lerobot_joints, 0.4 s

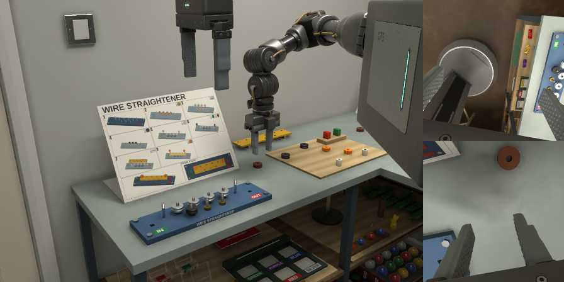R joints 96 80 -117 123 -71 -10 3, 333 -483 95, 0 1 -100, -78 -62 0, 46. L joints 149 10 -127 106 -49 49 -145, 457 107 443, 0 -1 -100, 50 -87 0, 110. Torso joints 737. Base. Camera 396 734 554, 8 -94 -33, -100 -7 -3
{"right_j1.pos": 96.2, "right_j2.pos": 79.6, "right_j3.pos": -117.4, "right_j4.pos": 123.1, "right_j5.pos": -71.1, "right_j6.pos": -10.3, "right_j7.pos": 3.1, "right_grip.pos": 42, "left_j1.pos": 149.2, "left_j2.pos": 9.9, "left_j3.pos": -127.4, "left_j4.pos": 106.3, "left_j5.pos": -49.0, "left_j6.pos": 49.3, "left_j7.pos": -145.0, "left_grip.pos": 100, "t1.pos": 736.7, "forward.pos": 0.0, "left.pos": 0.0, "turn_left.pos": 0.0}

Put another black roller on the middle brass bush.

{"right_j1.pos": 96.1, "right_j2.pos": 95.8, "right_j3.pos": -114.5, "right_j4.pos": 116.8, "right_j5.pos": -73.8, "right_j6.pos": -8.6, "right_j7.pos": -18.4, "right_grip.pos": 42, "left_j1.pos": 149.2, "left_j2.pos": 9.9, "left_j3.pos": -127.5, "left_j4.pos": 106.3, "left_j5.pos": -49.0, "left_j6.pos": 49.2, "left_j7.pos": -145.1, "left_grip.pos": 100, "t1.pos": 736.7, "forward.pos": 0.0, "left.pos": 0.0, "turn_left.pos": 0.0}
